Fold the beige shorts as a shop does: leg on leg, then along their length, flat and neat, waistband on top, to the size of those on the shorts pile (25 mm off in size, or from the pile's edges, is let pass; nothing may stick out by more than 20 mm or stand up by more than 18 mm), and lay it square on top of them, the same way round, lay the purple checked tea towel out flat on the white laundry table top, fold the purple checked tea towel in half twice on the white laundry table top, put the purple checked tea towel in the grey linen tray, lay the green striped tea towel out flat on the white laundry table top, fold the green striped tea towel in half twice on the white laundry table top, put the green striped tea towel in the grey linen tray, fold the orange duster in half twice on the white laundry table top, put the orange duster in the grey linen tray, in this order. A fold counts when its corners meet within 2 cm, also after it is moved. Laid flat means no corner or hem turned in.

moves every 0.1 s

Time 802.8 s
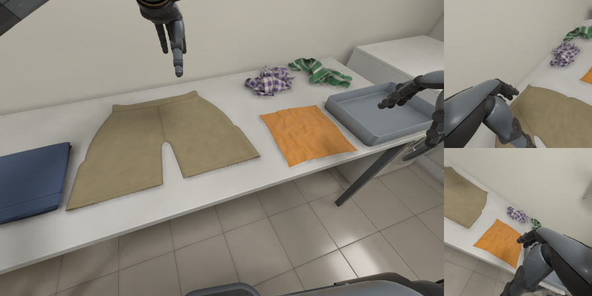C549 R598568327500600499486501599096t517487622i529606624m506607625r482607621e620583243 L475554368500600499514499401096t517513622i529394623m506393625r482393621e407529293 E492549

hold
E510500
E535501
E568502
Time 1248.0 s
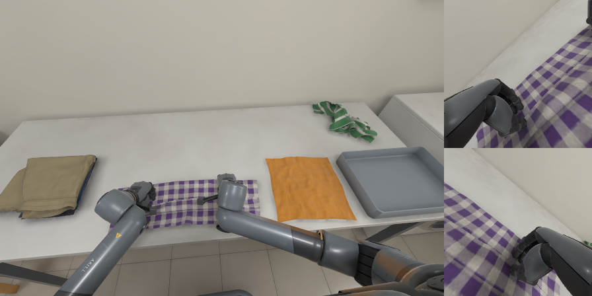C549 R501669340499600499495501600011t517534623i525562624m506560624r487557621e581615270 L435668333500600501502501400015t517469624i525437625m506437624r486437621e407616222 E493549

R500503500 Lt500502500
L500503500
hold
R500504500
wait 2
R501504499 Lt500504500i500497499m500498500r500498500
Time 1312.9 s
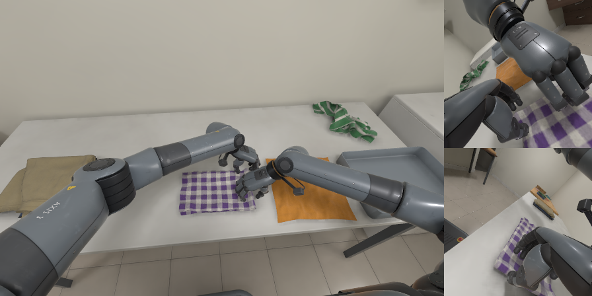C549 R526662333495600500400495492036t517520624i526573625m506573624r485573621e610586278 L525660361498600499400498491036t517480624i526427625m506427625r485426621e444583299 E493549

hold
hold
hold
hold
R502501500 L502501500500501500500
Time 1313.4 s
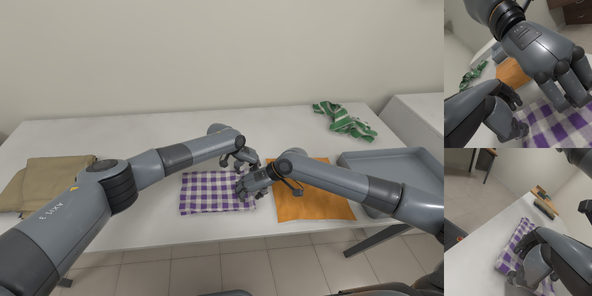C549 R526663333495600500400495492036t517520624i526573625m506573624r485573621e610586278 L525661361498600500400498491036t517480624i526427625m506427625r485426621e445583299 E493549

R504502499 L504502501
R504503499499500500500 L504503501
R503504499 L504504500500500501500
R501505500 L502506500
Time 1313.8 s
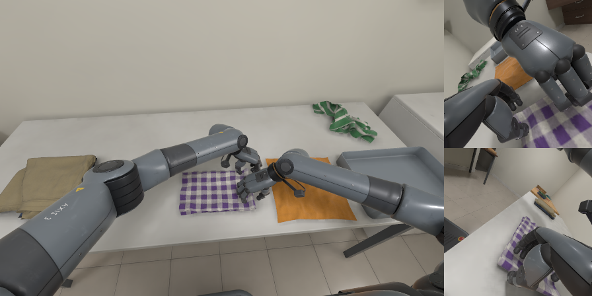C549 R527664333495600499400495492036t517520624i526573625m506573624r485573621e610586277 L527662361498600500400498492036t517480624i526427625m506427625r485426621e449584299 E493549

R500506500 L500507500
R500506500 L500507500
R500505499 L499507500
R500504499 L500506499
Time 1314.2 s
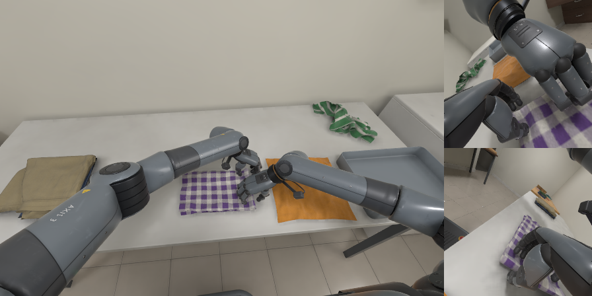C549 R528667333495600499400495492036t517520624i526573625m506573624r485573621e609587277 L527665361497600500400497492036t517480624i526427625m506427625r485426621e451585298 E493549

R500503500 L500504499
hold
hold
hold
R500500500 L500501500
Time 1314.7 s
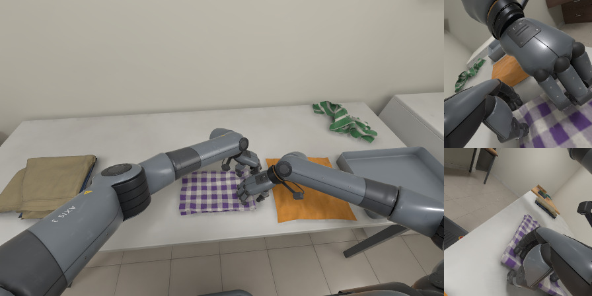C549 R528668333495600499400495492036t517520624i526573625m506573624r485573621e609588277 L527666361497600500400497492036t517480624i526427625m506427625r485426621e452585298 E493549

R500502500 L500502500
R500503500 L500503500
R500504500 L500503500
R500504500 L500504500
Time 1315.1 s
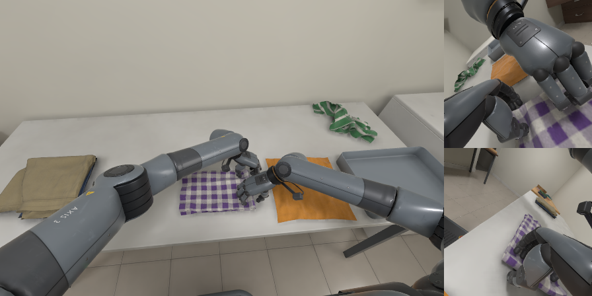C549 R528669333494600499400494492036t517520624i526573625m506573624r485573621e609588277 L527668361497600500400497492036t517480624i526427625m506427625r485426621e453586298 E493549

R500504499 L500504500
R500505499 L500504500
hold
R500504500
hold
Li500499500
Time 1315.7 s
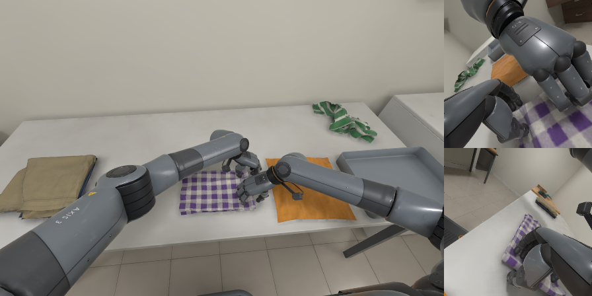C549 R527669333495600499400495492037t517520624i526573624m506573624r485573621e608588278 L527668362497600500400497492037t517480624i526427624m506427625r485426621e454586298 E493549

hold
Rt501501500 Lt500499500i500498500
hold
Lt501498500i500498501
hold
Rt501502500
hold
Ri500501501
hold
Li500497500
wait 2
R500505500500500499500t500501500
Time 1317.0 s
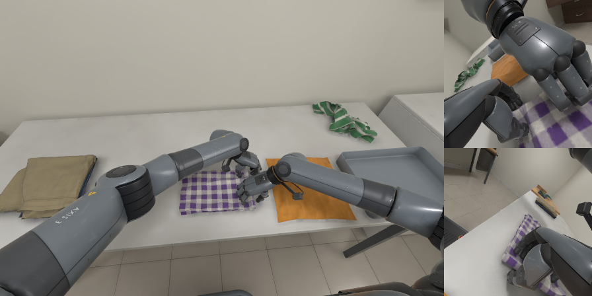C549 R527669333494600499401494492035t517521624i526572625m506573624r485573621e609588278 L527668362498600500400498492036t517480624i526427625m506427625r485426621e454586298 E493549

Ri500502500 L499504500500500499500
R501504500 Lt500499500
R501504500
Ri500502500
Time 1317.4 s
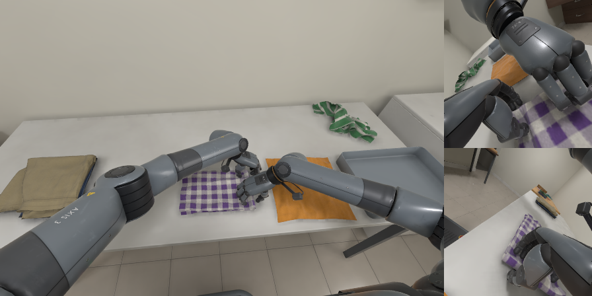C549 R528669333495600500400495492035t517521624i526573625m506573624r485573621e609588278 L527668362498600500400498492036t517479623i526426625m506427625r485426621e453586298 E493549

hold
Rt500499500i500502500 Li500499500
hold
Li500500501
Rt500501500i500501500r500497500 Li500499500r500503500
Rt500505499i500498500m500499500r500494500 Lt500495500i500502500m500502500r501506500
Rt500509499i500496500m500498500 Lt501491498i500505499m500503499
R500505500t501515497i499493499m500496499r500497500 Lt501485497i499508499m500504499
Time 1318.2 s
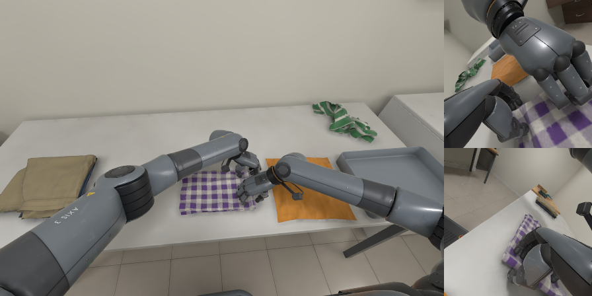C549 R527669333495600500400495492031t517525623i526572624m506572624r485569621e609589278 L527668362498600500400498492033t516478623i526427625m506428624r485431621e453586298 E493549

Rt501514497i499491499m500495499r500498500 Lt502484497i499508499m500505499r500502500
R502504500t500505499i500495499r500498500 Lt501491498r500502500
Ri500497500m500498500r500497500 Lt500497500r500503500
R502505500t499497501r500497500 Lt500501501m500502500r500504500
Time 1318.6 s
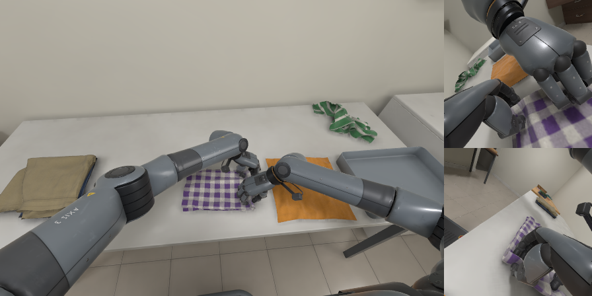C549 R527669333495600499400495492015t518535621i525566623m506567623r486566621e608589278 L527668361499600500400499492015t518465621i525434624m506433623r486434621e453586298 E493549

Rt500499500i500498500m500499500r500497500 L499504501
Lr500503500
Lt500502501
Rt500499501 Lt499503501
Rt500502500i500497500m500499500 Lt500500501i500501500m500502500r500501500
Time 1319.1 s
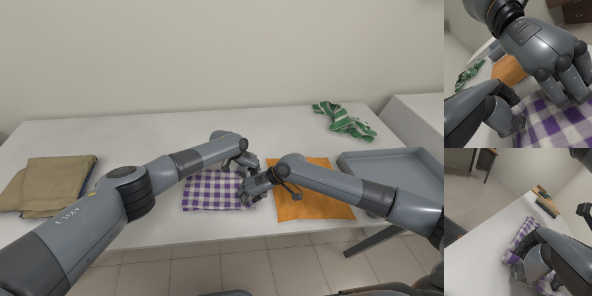C549 R527669333494600500401494492016t517534621i525566623m506567623r486563621e608589278 L527668362499600500400499492014t518465622i525435624m506434624r486438621e454586298 E493549

Rt501506499i500495499m500498500
Rt501512496i499492498m500496499r500499500 Lt500496500i500503500m500503500
Rm500496500 Lt500494498i500505499m500504499r500501500
R502505501t501510496i499492498m500496499r500498500 Lt500491497i499507499m500505499r500502500
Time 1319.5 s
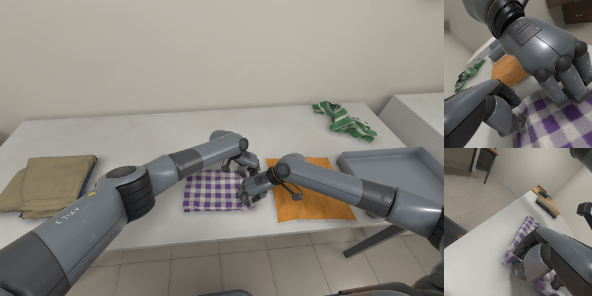C549 R527669333495600500400495492005t518541620i525561622m506564623r486563621e608589278 L527668362498600500400498492011t518464622i525437624m506436624r486438621e454586298 E493549

Rt501508498
R502505500t501511496i499491498m500496499r500498500 Lt501490497i500506498m500504499r500502500
Rm500495499 Li500505498m500504499r500502500
Rt501514494i499489497m500494498r500498500 Lt501488496i499507498m500504499
Rm500494498r500498500 L500504500m500504499
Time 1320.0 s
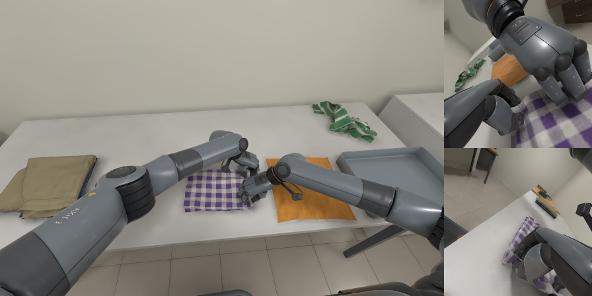C549 R527669333495600500400495492002t518542620i525560623m506562623r486560621e609589278 L527668362499600500400499492002t517459621i525441623m506440623r486441621e454586298 E493549

Rt502515493i499488496m500494498r500498500 Lt502484494i499510497m500505499r500501500
R502505500t502516493m500493498 Lm500506498r500502500
Lt502482492i499511496m500507498
Rr500499500 Li499512496r500502500
Ri499487496r500498500 Lt503481492m500508498
Lm500508497
Rt502516493 Lt503480491i499513495r500501500
R502505500m500493498 Lm500508497
Rt502517493 Lr500501500
L499504500
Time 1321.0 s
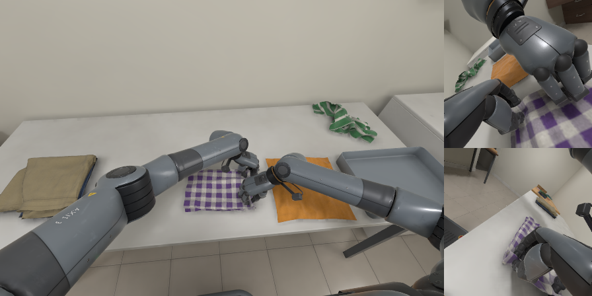C549 R527669333495600500400495492001t518543620i525560624m506561624r486558621e609589278 L527668362499600500400499492001t518458621i525441624m506441624r487445621e454586298 E493549

Ri499486495m500492497r500498500
Rt502518492 Li499514495
R502505500
hold
Lm500509497r500501500
R502503500500500498500 L499502500t503479491
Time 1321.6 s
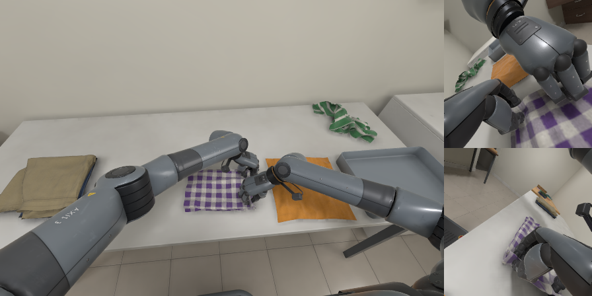C549 R527669333495600500400495492001t518543620i525560624m506561624r487557622e609589278 L527668362499600500400499492001t517459621i525441624m506441624r487445621e454586298 E493549

R501498500500500497500 L499497500
R500491500500500497500m500492497 L499490501500501499500m500509496
R498482499500500496500 L498481501i499515494r500501500
R496476499500500496500i499485495 L496476499500500499500t503478490
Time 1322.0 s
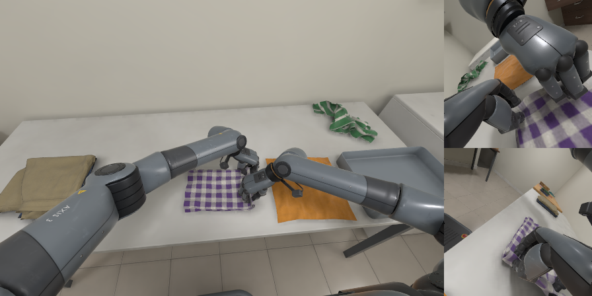C549 R527663332500600500400500492001t518543620i525560624m506561624r487557622e609586278 L526662361500600500400500493001t518458622i525441624m506441625r487446621e449585298 E493549

R494475499 L495474499
R494475499m500492497 L494475499
R494476499t502519492r500498499 L494476500m500510496
R494476499 L493476500
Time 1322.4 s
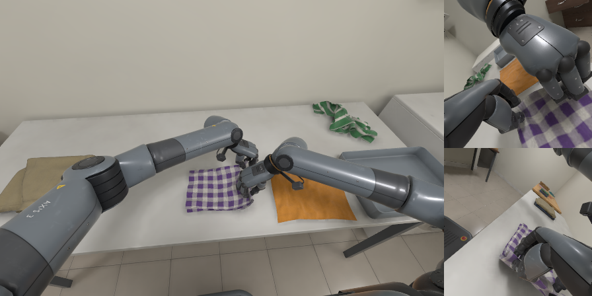C549 R525653332501600500400501492001t518542621i525560624m506560624r487556621e611582279 L524653361500600500400500492001t518458622i525441624m506441625r487447621e440582300 E493549

R494476499i499485494m500491496 L493476500e485488504
R493475500t502520491 L494475500e486487504
R493475499i499484494r500498500 L494475499e487488503
R494476499 L494476499
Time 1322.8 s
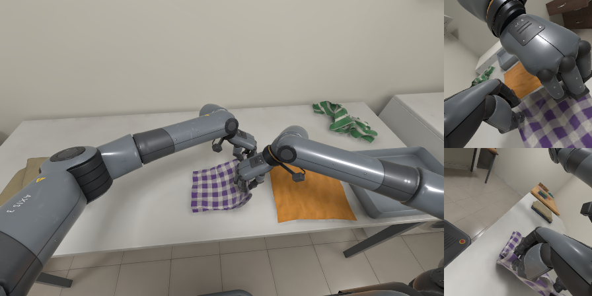C549 R522641332501600500400501492001t518543621i525560624m506560625r487555621e612579281 L521640361500600500400500493001t518458622i525441624m506441625r487447621e434577302 E493549

R494476500 L495476500
R495476499 L495476500
R496476499 L496475500
R498475500 L498474500
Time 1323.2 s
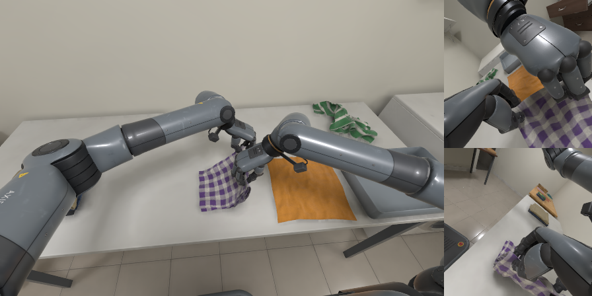C549 R520630332501600500400501492001t518543621i525560625m506560625r487555621e613575282 L519629361500600500400500493001t518458622i525441624m506441625r487447621e429573302 E493549

R499475499 L499475499
R500474499 L500475499
R501475500 L501475500
R501475500 L502475500e499486504
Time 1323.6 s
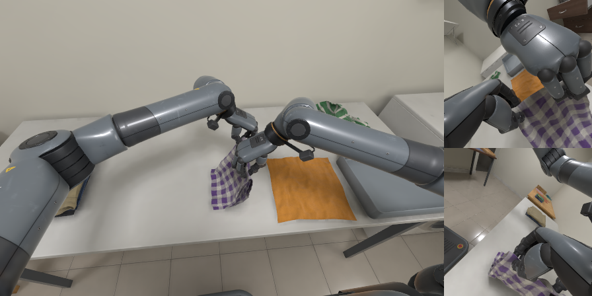C549 R520619332501600500400501492001t518543621i525560625m506560625r487555621e614570283 L519618361500600500400500493001t518458622i525441624m506441625r487447621e427568303 E493549

R502475500 L502475500
R503475500 L503475501
R505477500e504486499 L505476501
R507478500e504486498 L507478500
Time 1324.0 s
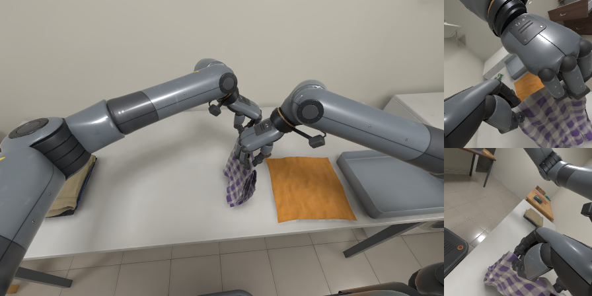C549 R521609332501600500400501492001t518543621i525560625m506560625r487555621e615565283 L520609361500600500400500493001t518458622i525441624m506441625r487447621e428562305 E493549

R509480501e505488496 L510480500
R510485501e504490496 L510485501
R508489501 L508489501
R505494500 L505493501
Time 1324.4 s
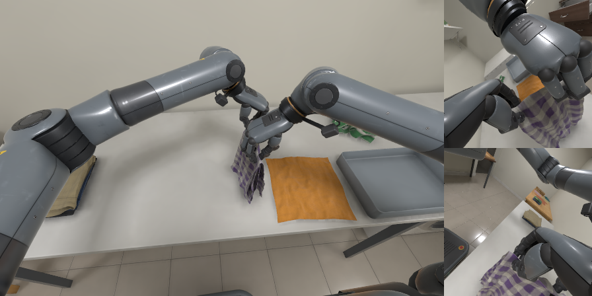C549 R525602333501600500400501492001t518543621i525560625m506560625r487555621e617561281 L525602361500600500400500493001t518458622i525441624m506441625r487447621e431559306 E493549

R502497500
L500499500
hold
hold
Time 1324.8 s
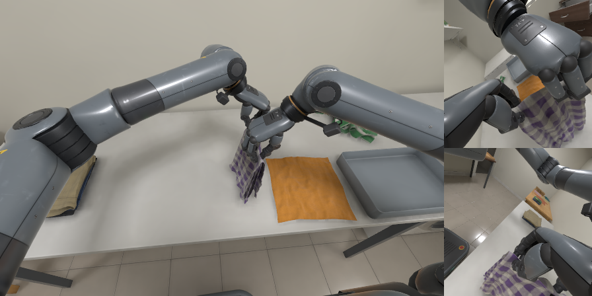C549 R526602333501600499400501492001t518543621i525560625m506560625r487555621e617560281 L525601361500600500400500493001t518458622i525441624m506441625r487447621e432558306 E493549

hold
hold
hold
hold
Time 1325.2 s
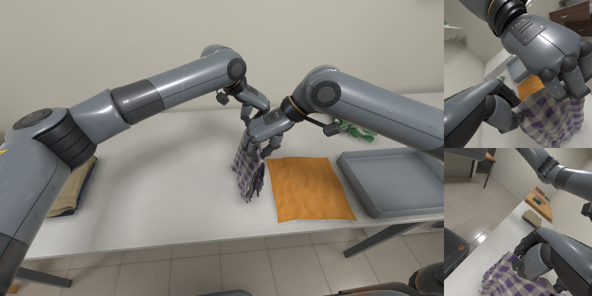C549 R526602333501600499400501492001t518543621i525560625m506560625r487555621e617560281 L525601361500600500400500493001t518458622i525441624m506441625r487447621e432559306 E493549

hold
hold
hold
hold
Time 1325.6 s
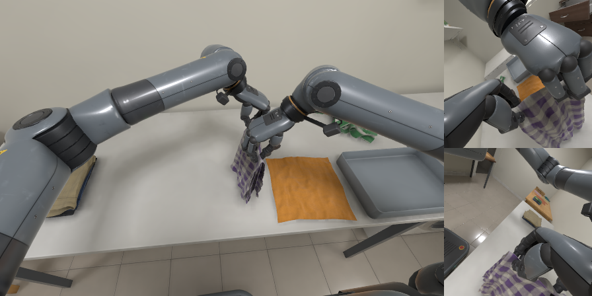C549 R526602333501600499400501492001t518543621i525560625m506560625r487555621e617560281 L525601361500600500400500493001t518458622i525441624m506441625r487447621e432559306 E493549

hold
hold
hold
hold
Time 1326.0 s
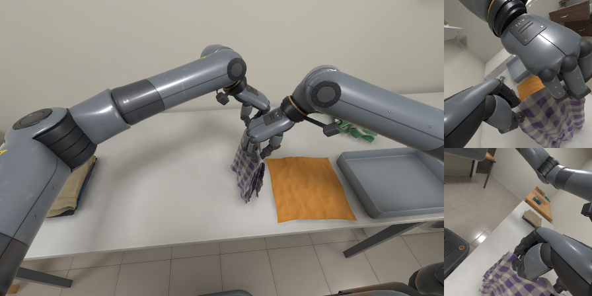C549 R526602333501600499400501492001t518543621i525560625m506560625r487555621e617560281 L525601361500600500400500493001t518458622i525441624m506441625r487447621e432559306 E493549

hold
hold
hold
hold
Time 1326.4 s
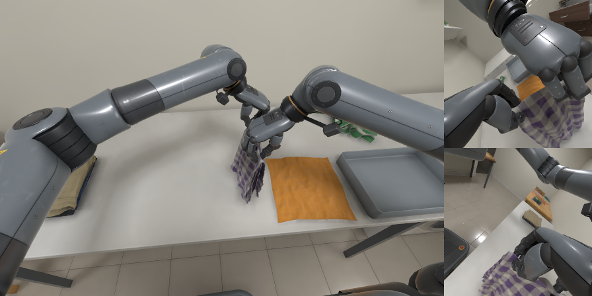C549 R526602333501600499400501492001t518543621i525560625m506560625r487555621e617560281 L525601361500600500400500493001t518458622i525441624m506441625r487447621e432559306 E493549

hold
hold
hold
R507498497 L507499497500499500500
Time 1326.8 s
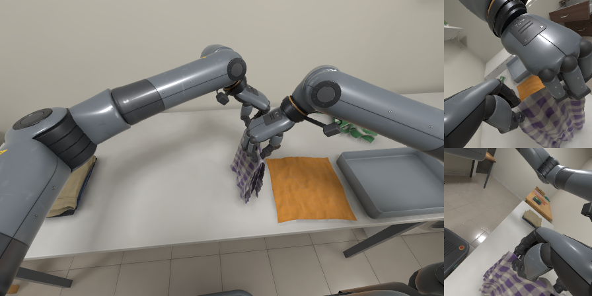C549 R526602333501600499400501492001t518543621i525560625m506560625r487555621e617560281 L525601361500600500400500493001t518458622i525441624m506441625r487447621e432559306 E493549

R514497495 L515499495
R518497494 L520498493
R519499493501500501500 L520500493
R513505495 L514505495
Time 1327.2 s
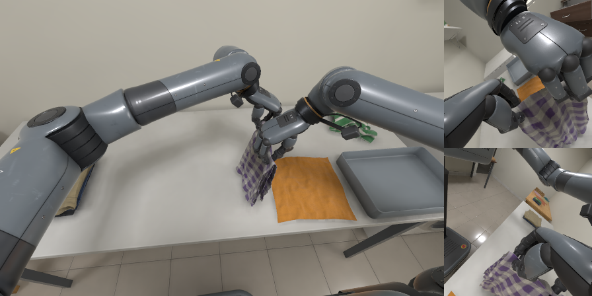C549 R533601330500600501400500492001t518543621i525560625m506560625r487555621e620555274 L533601358500600500400500492001t518458622i525441624m506441625r487447621e436558307 E493549

R505512498 L505510498
R498517500499500499500 L498515500500499499500
R494519500500500498500 L493518501501499498500
R486516499500500497500 L485515499501500497500
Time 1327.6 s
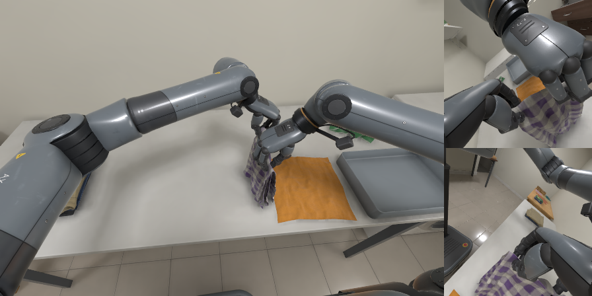C549 R533609329502600500400502492001t518543621i525560625m506560625r487555621e621557273 L532608358501600500400501491001t518458622i525441624m506441625r487447621e436562306 E493549

R478511498500500497500 L478511497500500496500
R475508497501500496500 L475509497500500496500e474508493
R475508498501500495500 L475509498500500496500e475507492
R477509498501500496500 L477510498500500495500e477510491
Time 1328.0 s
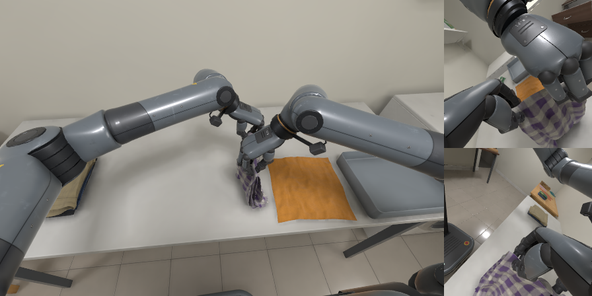C549 R522613329508600500401508492001t518543621i525560625m506560625r487555621e616564282 L522612357508600501401508491001t518458622i525441624m506441625r487447621e425566303 E493549

R479510498501500496500 L479511498500500495500e478510490
R480511498501500496500 L480511498501500495500
R480512498501500495500 L480512498501501495500
R481514498500500495500 L480514498500500495500
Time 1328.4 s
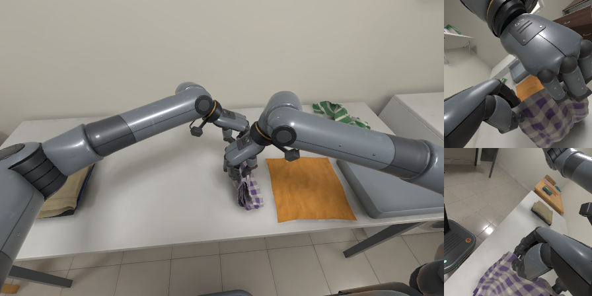C549 R514617328514599501401514492001t518543621i525560625m506560625r487555621e609570289 L514616357515599502401515492001t518458622i525441624m506441625r487447621e415571298 E493549

R482515498500500494500 L481515498500500495500
R482516498501500494500 L483517498500500494500
R483517498501500494500 L483518498500500494500
R483517499501500495500 L483517498500500494500
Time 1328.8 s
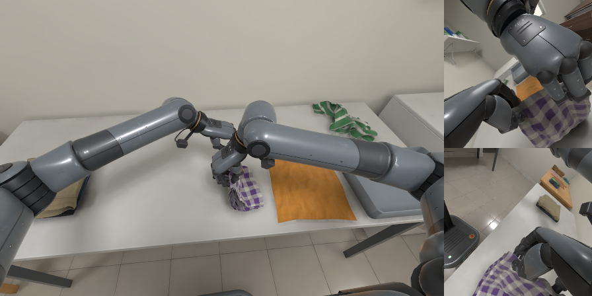C549 R506625327525597502403525492001t518542621i525560625m506560624r487555621e601576296 L506624356525597502404525491001t518458622i525441624m506441625r487447621e409577293 E493549

R483517498501500495500 L483518498500500494500
R483517498501500494500 L483518498501501494500
R483517499501500494500 L482517498501500494500
R482516498501500494500 L482516498500500494500
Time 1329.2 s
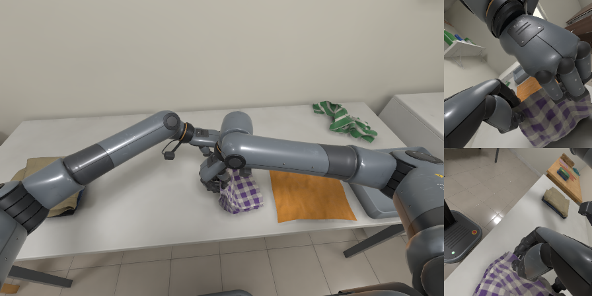C549 R500632327532595503406532492001t518542621i525560624m506560624r487555621e591580301 L499631355533594503406533492001t518458622i525441624m506441625r487447621e405584286 E493549

R482515498501500494500 L482516498500500494500
R482516498500500494500 L482516498500500494500
R482516498500500494500 L482516498500500494500
R482516498501500494500 L482516498501500494500
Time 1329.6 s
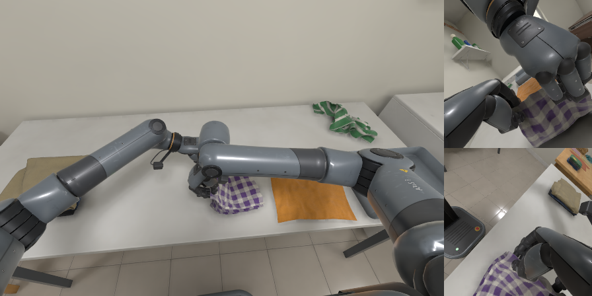C549 R491640326542591503410542492001t518542621i525560624m506560624r487555621e580584306 L491639355542590503410543492001t518458622i525441624m506441625r487447621e403589280 E493549

R482515498501500495500 L482516498501500494500
R481515498501500494500 L482516498500501493500
R481516499501500494500 L482516498500501493500e501509492
R481516499501500494500 L481516498501500494500
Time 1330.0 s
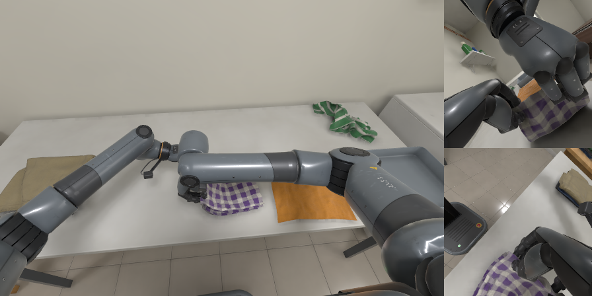C549 R483647326551586504414551493001t518542621i525560624m506560624r487554621e568586309 L483646354551586504415552493001t518458622i525441624m506441625r487447621e403594276 E493549

R482515498501500494500 L481516498501500494500
R481514498501500494500 L482516497500500494500
R481515498500500495500 L482515497500500494500
R481515498501500495500 L481515498500500494500
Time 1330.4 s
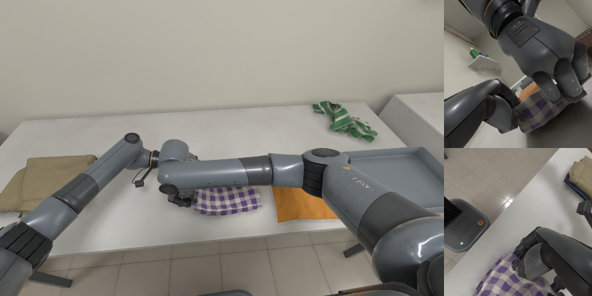C549 R475653325558581504419559494001t518542621i525559624m506560624r487554621e555587310 L475652353559580505420559493001t518458622i525441624m506441625r487447621e404598273 E493549

R482515498501499494500 L481515498500500494500
R481514498501499494500 L481514498500500494500
R480513498501500495500 L481514498500500494500
R480513498500500495500 L481514498501500495500
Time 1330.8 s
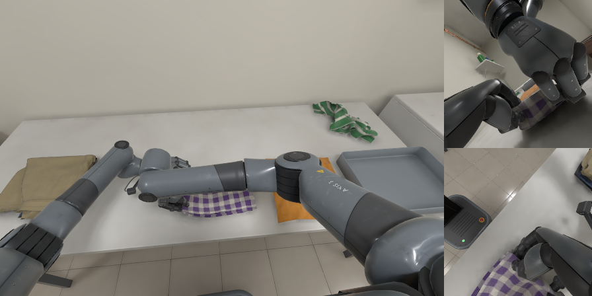C549 R467659324566575505425566494001t518542621i525559624m506560624r487554621e540588308 L466659353567574505426567493001t518458622i525441624m506441625r487447621e408601273 E493549

R480513498500500496500 L480512498501500496500
R481511498501500497500e471496492 L482510498500500496500
R484509498501500497500e474492494 L485509499500500496500
R488506499e479492496 L488507499500500497500
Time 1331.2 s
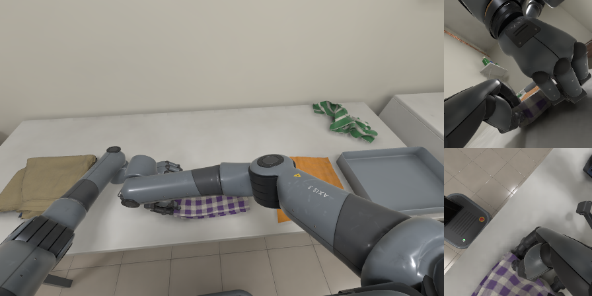C549 R459664323570571505429570494001t518542621i525559624m506560624r487554621e527586304 L459663352571570506430571493001t517458622i525441624m506441625r487447621e412601277 E493549

R492504499500500499500e486494496 L492504499
hold
R499500500
hold
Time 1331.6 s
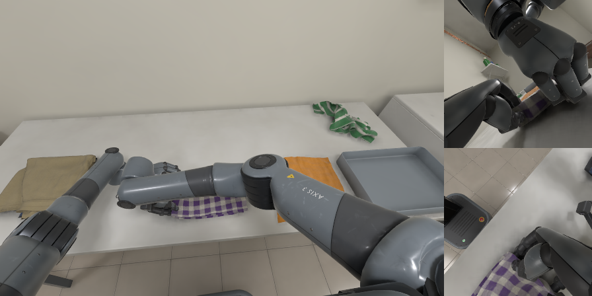C549 R458665323570571505430571494001t518542621i525559624m506560624r487554621e523585303 L457664352571570506431572493001t517458622i525441624m506441625r487447621e414600279 E493549

L500500500
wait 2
R499501499501500499500 L499500499
R497501499e492495499 L498501499500501499500
R496502499500500498500e488492498 L496502498
